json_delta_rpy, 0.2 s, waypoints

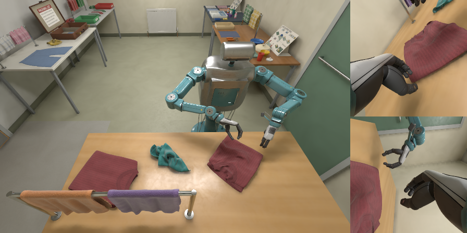R 586 -41 988, 73 23 -64, 9 90 42, 19, tips 15 30 125, 21 64 125, 4 64 125. L 561 177 892, -1 -1 -100, -88 48 1, 30, tips 15 -24 124, 21 -69 125, 4 -69 125. Base. Camera 1179 -414 1793, -70 0 -72, 1 100 -1

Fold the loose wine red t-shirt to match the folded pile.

{"right": {"position": {"x": -11.2, "y": -14.6, "z": -24.7}, "rotation": {"roll": -13.5, "pitch": 0.6, "yaw": 5.0}, "thumb": {"thumb_x": 0.2, "thumb_y": 0.2, "thumb_z": 0.0}, "index": {"index_x": 0.0, "index_y": -0.4, "index_z": 0.0}}, "left": {"position": {"x": 0.1, "y": 0.1, "z": 0.4}, "thumb": {"thumb_x": 0.1, "thumb_y": 0.3, "thumb_z": 0.0}, "index": {"index_x": 0.0, "index_y": -0.1, "index_z": 0.0}, "middle": {"middle_x": 0.0, "middle_y": -0.1, "middle_z": 0.0}}, "base": {"forward": 0.2, "left": 0.0, "turn_left": 0.0}}
